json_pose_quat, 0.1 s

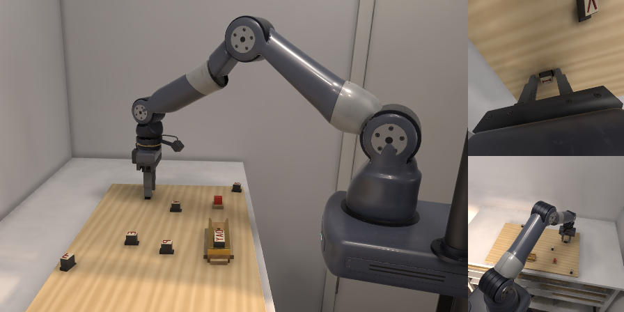R 654 -103 844, 1 0 -100, -24 97 -1, 38. Base. Camera 188 870 1269, 22 -93 -29, -97 -24 4
{"arm": {"position": [0.654, -0.103, 0.844], "rotation": [0.006, -0.119, 0.993, -0.003], "gripper": 0.038}, "base": [0.000, 0.000, 0.000]}

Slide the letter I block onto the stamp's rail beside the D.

{"arm": {"gripper": 0.000}}
